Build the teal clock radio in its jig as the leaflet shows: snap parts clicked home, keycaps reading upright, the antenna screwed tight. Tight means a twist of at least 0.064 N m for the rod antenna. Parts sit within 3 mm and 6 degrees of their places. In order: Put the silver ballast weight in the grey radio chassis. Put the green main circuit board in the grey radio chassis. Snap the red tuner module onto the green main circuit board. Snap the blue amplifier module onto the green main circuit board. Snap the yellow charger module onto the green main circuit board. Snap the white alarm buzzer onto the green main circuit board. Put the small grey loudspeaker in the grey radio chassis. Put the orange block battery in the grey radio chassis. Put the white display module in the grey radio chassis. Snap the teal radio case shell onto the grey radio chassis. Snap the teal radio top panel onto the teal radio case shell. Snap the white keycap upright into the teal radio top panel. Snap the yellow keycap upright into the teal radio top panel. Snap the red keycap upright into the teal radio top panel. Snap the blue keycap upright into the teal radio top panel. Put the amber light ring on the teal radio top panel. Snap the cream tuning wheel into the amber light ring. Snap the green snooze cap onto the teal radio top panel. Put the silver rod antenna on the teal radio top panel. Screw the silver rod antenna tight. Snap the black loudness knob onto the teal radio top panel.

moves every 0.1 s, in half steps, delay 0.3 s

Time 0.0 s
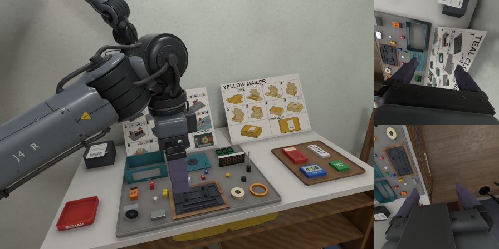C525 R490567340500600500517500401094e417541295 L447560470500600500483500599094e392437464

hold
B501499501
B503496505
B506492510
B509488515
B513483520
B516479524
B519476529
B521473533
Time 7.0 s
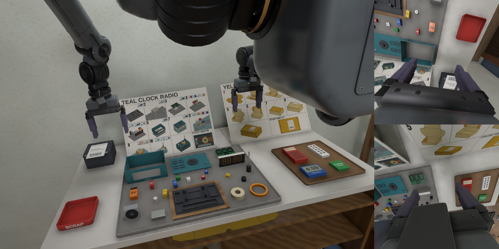C525 R558590468500600500599500517094e604564395 L428583424500600500401500483094e435460370

R588498524537500507500
R591498523535500506500
R592498520521500503500
R593500518
R592500517502500501500
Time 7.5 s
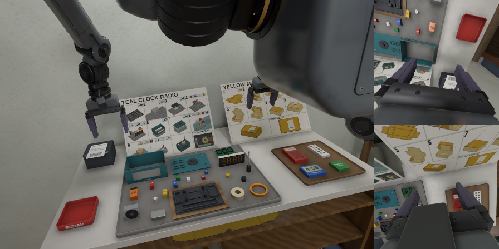C525 R576590474494594533599500517094e622573384 L428583424500600500401500483094e435460370

R589502514
R573500510
R551500509
R527500504
hold
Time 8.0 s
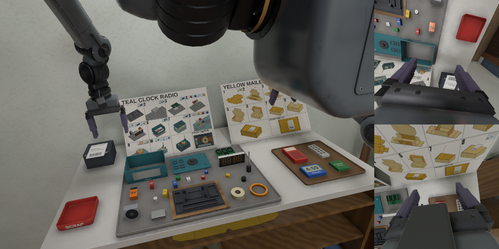C525 R602590479492591542598501517094e623576374 L428583424500600500401500483094e435460370

R500500500
hold
hold
L498498499
L494498495
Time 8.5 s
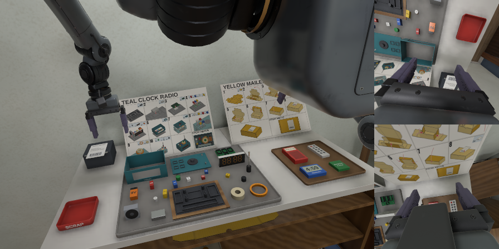C525 R609590480492591542599500517094e622576374 L428583424500600500401500483094e435460370

L487496489501498503500
L480494486
L476492482501498503500
L470492475501496503500
L466492468501496503500
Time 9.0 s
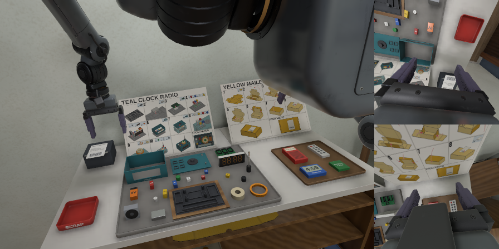C525 R609590480493591542599500517094e622576374 L426582423499600500402499482094e434460368

L464492463501496503500
L464492459500494504500
L466496455
L469500450501496503500
L475504446502496501500e480512440
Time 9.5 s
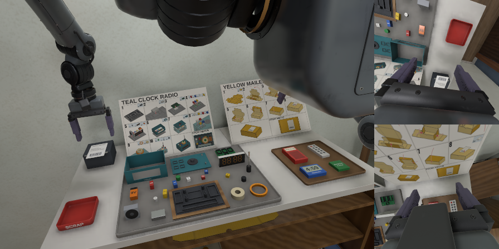C525 R609590480493591542599500517094e622576374 L418580414496600501402497479094e431459360

L480510444500496500500e480520440
L489518444499498497500e483524443
L500522445500500496500e485528444
L512528448499502493500e485534444
L522536453499504493500e486540447
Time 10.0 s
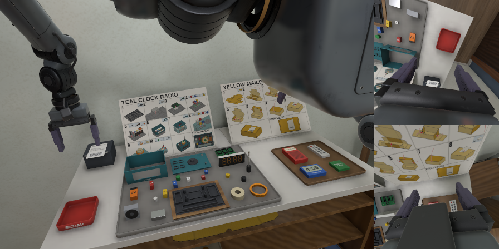C525 R609590480493591542599500517094e622575374 L411581400495600502403496475094e427461345

L533540458500506491500e488546456
L545544466499510488500e488554461
L557546474499512488500e490558471
L569546484500516487500e492562476
L579544493502520487500e493568481
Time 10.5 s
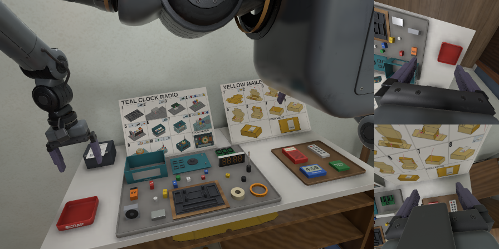C525 R609590480493591542599500517094e622575374 L416590387503600502402503479094e423471331

L586542501502524487500e495568493
Re500498500 L591538510502528487500e496564505
L595532514503532488500
L594524521503534488500
L595520523505536489500e501556531
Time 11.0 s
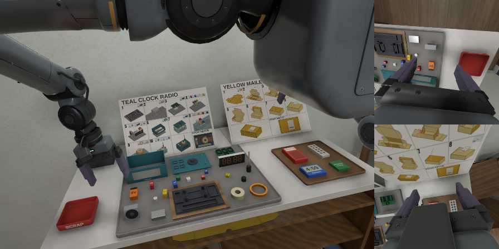C525 R609590480493591542599500517094e622576374 L437602385515599500401515498094e421488325

L594512527506540492500e503546541
L594506530507546495500e504544551
L588502529506544496500e506538556
L576498525507542499500e507530554
L566492525509542500500e510524553
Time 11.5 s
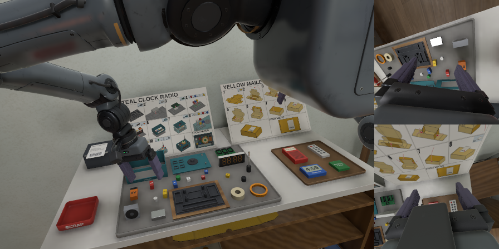C525 R609590480493591542599500517094e622576374 L463608391524597498409523533094e421504332

L559490521508544502500e511514556
L550488520509542504500e513504561
L543486521508540506500e512500559
L534486516507540508500e513496557
L526486515506538510500e514492555
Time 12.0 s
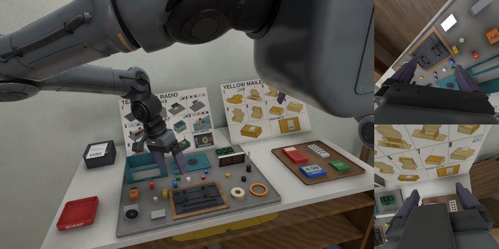C525 R609590480493591542599500517094e622575374 L482606398522597495430519569094e423511347

L520484514506534510500e514490549
L514486513506532510500e512486544
L509486513506530510500e512484539
L506486512506526510500e512484535
L504488511505522509500e513484533
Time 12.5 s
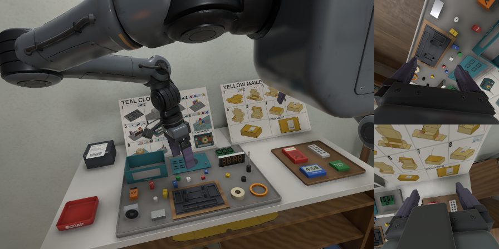C525 R609590480493591542599500517094e622575374 L489603402513599496455510589094e427510362

L500490509503518508500e509484527
L498492508503516508500e508488521
L499494506504512506500e507490517
L500494504503508504500
hold
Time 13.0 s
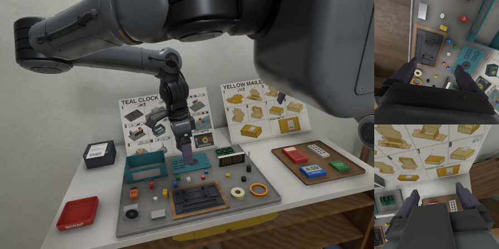C525 R609590480493591542599500517094e622575374 L491599405503600499478502598094e429505371

L500500500499502502500
hold
hold
hold
L487510485500500500460
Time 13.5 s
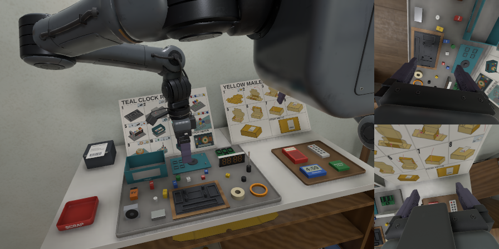C525 R609590480493591542599500517094e622576374 L491598406500600500484500599094e431504374

L472522471500500500460
L459540456500500500460
L453552451
L452560448501500498463
L451560450
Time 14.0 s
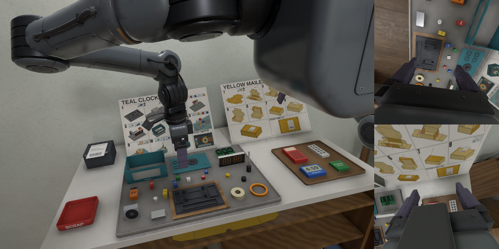C525 R609590480493591542599500517094e622576374 L487602402500600500484500599089e429504370

L452562448
L454562452
L458560453
L460556459
L470546470
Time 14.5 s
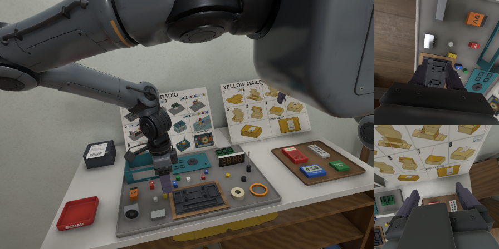C525 R609590480493591542599500517094e622576374 L474618388500600500484500599044e423507352

L482532482
L491516491
hold
hold
hold
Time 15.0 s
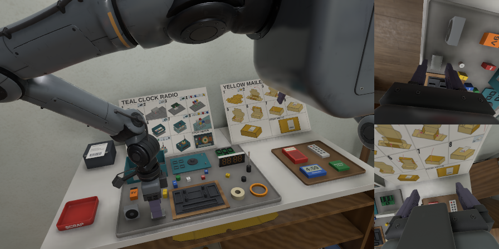C525 R609590480493591542599500517094e622576374 L465631379500600500484500599044e422509344

L502500501
hold
L502500501
L502500501
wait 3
L502512501e503504512
L502524501500498500500e506510520
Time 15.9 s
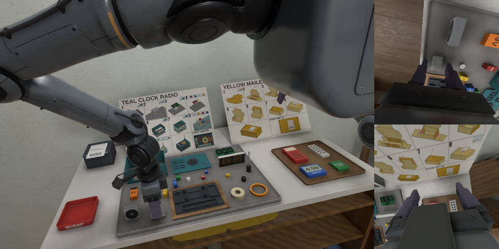C525 R609590480493591542599500517094e622576374 L466631379500600500484500599044e422509344

L501524503
L500518500
hold
hold
hold
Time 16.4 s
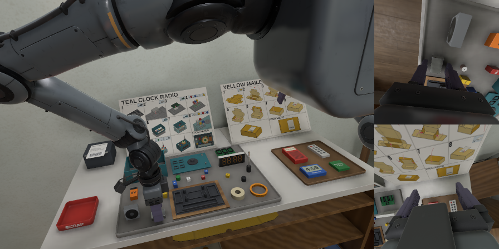C525 R609590480493591542599500517094e622576374 L466635380500600500483500599044e423511347

L500500500500500500460
L500500500500500500460
L500500500500500500460
hold
L500500500500500500463
hold
L502488501
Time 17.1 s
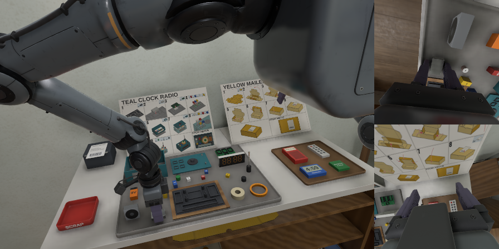C525 R609590480493591542599500517094e622576374 L466636379500600500483500599030e423512347

L505466503
L516448512
L538440523
L560444533
L572458539
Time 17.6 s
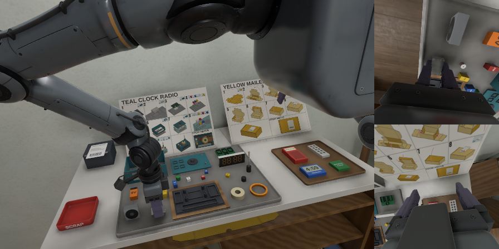C525 R609590480493591542599500517094e622576374 L467631380500600500483500599027e423510346

L577476543499502502500e528518591
L580492547
L573512542
L560536531
L540548519
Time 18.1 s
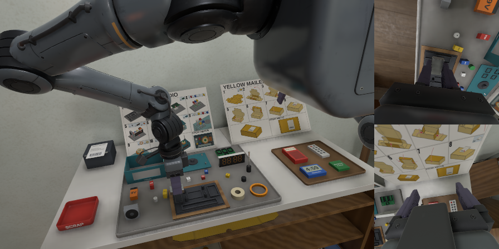C525 R609590480493591542599500517094e622575374 L484620390500600500484500599027e426511359

L518544509
L503528504
L497512501
hold
hold
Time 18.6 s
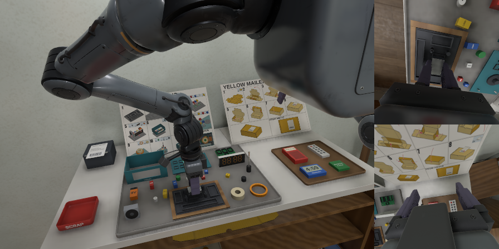C525 R609590480493591542599500517094e622575374 L496630396500600500484500599027e436521375

hold
hold
hold
L498498499
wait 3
L502504501
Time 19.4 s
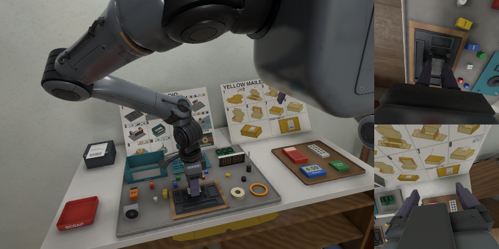C525 R609590480493591542599500517094e622575374 L495630396500600500484500599027e436521374

L504510502
L504516502
L501516503
L500510500
hold
hold
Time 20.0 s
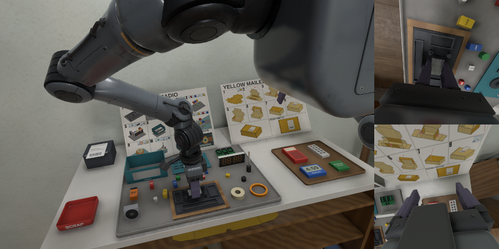C525 R609590480493591542599500517094e622575374 L496633397500600500484500599027e437522375

L500500500500500500500
hold
R500500500
hold
L500500500500500500510
L500500500500500500507
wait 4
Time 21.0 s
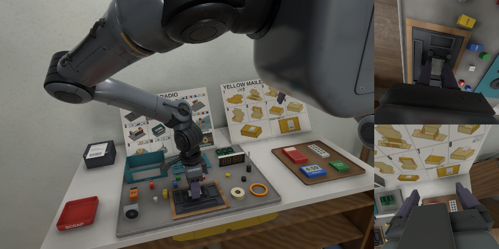C525 R609590480493591542599500517094e622575374 L496633397500600500484500599027e437523375

L500492500500500500538
L502470501
L507452514
L523452544
L542460569
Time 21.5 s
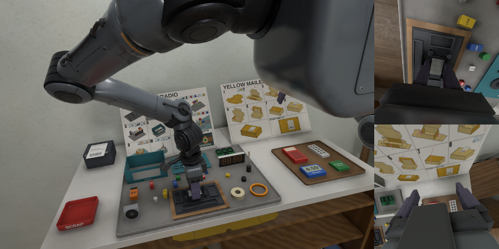C525 R609590480493591542599500517094e622575374 L496633397500600500484500599034e436523375

L552470580
L552476582e555492571
L550480581
L550484586
L551488584
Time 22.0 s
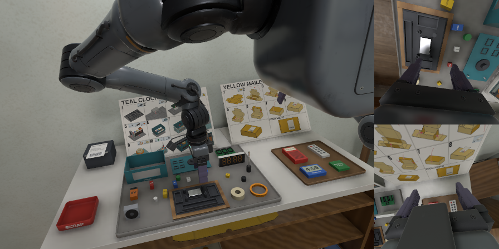C525 R609590480493591542599500517094e622575374 L504621410500600500484500599072e442520385

L551492584
L551496584
L551502584
L551510584
L549522579
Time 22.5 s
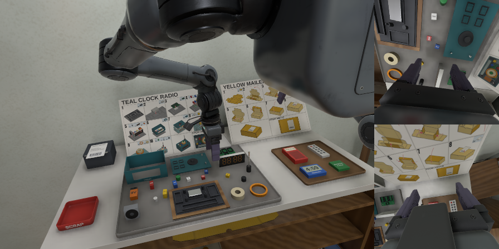C525 R609590480493591542599500517094e622575374 L517618433500600500484500599072e459519401

L541540566
L530552548
L514550522
L502538505
L497518501
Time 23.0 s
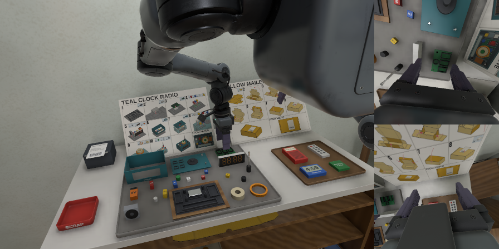C525 R609590480493591542599500517094e622575374 L530622455500600500484500599072e481521411

hold
L500500500
hold
L498502499500500500494
hold
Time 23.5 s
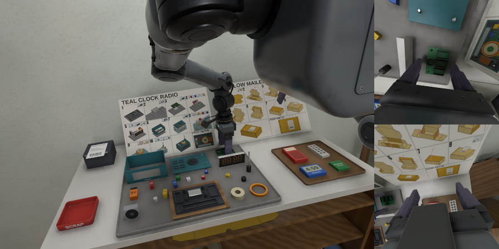C525 R609590480493591542599500517094e622575374 L532630458500600500484500599072e488525411

L500500500
hold
hold
hold
L500506500
L499520502
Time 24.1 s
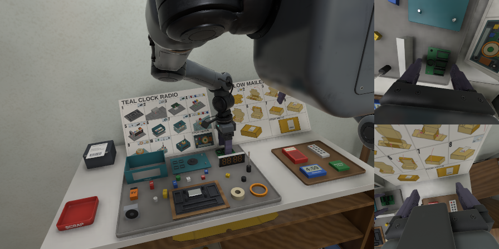C525 R609590480493591542599500517094e622575374 L532631458500600500484500599067e488526411

L500528500
L500524500
L500516500
L500508500
hold
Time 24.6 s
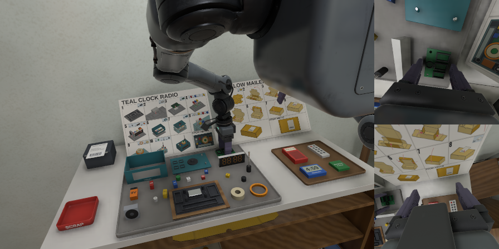C525 R609590480493591542599500517094e622575374 L532633458500600500484500599066e489527411

L499500502500500500460
L499500502500500500460
L500500500500500500460
hold
hold
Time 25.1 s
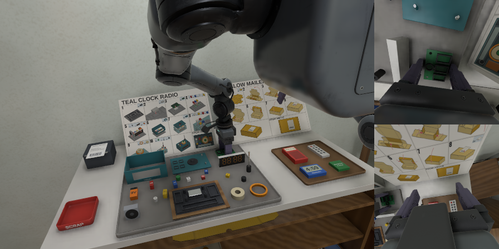C525 R609590480493591542599500517094e622575374 L532636458500600500484500599066e491529410

L500500500500500500490
L500498500500500500490
L497476496500500500490e487478509
L495448493e467466509
L482432473
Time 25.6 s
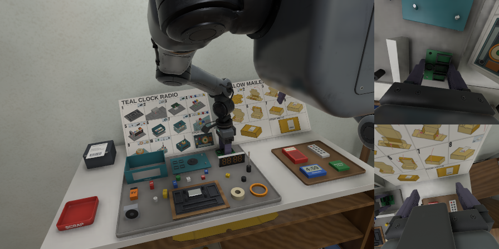C525 R609590480493591542599500517094e622575374 L532636458500600500484500599055e491529410

L468430447
L454446425
L448464413
L445482407
L445492407
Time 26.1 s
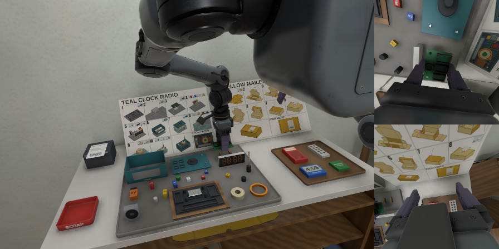C525 R609590480493591542599500517094e622575374 L527621450500600501484499599055e477521410

L443502406e427494449
L443508406
L445514407
L445520407
L447526411
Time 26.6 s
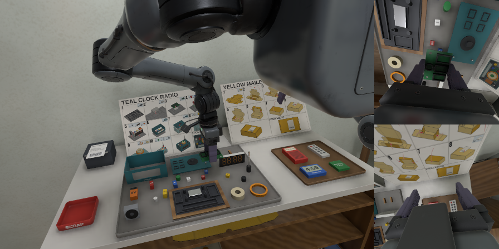C525 R609590480493591542599500517094e622575374 L512618424500600500484500599055e454519397

L451530417
L462532435
L473530458
L487520481
hold
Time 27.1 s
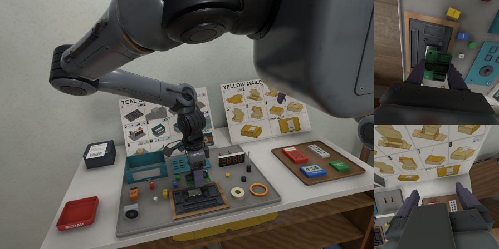C525 R609590480493591542599500517094e622576374 L498625400500600500484500599055e438520379

hold
L500500500
Le503494508
L500504500
L501508503
L502512501
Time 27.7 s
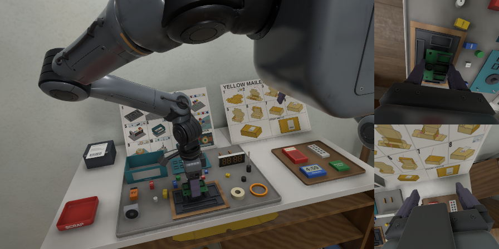C525 R609590480493591542599500517094e622576374 L496628396500600500484500599055e435521373

L500514500
L500514500
L500512500
L500508500
hold
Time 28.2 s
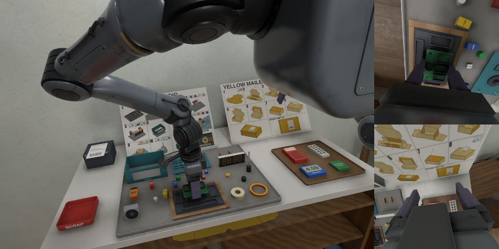C525 R609590480493591542599500517094e622576374 L496630397500600500484500599055e436521374

hold
L500500500
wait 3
L500500500500500500510
L500500500500500500507
hold
hold
L500494500
L500474500
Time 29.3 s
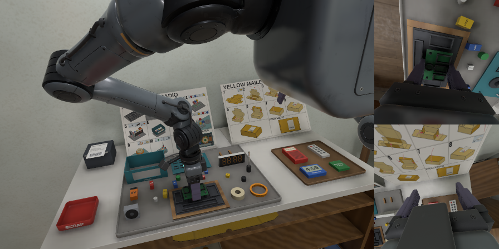C525 R609590480493591542599500517094e622576374 L496632397500600500484500599055e436522375

L492458503500500500480
L461466517
L432480532499502502500
L418494536
L417502540500502500500
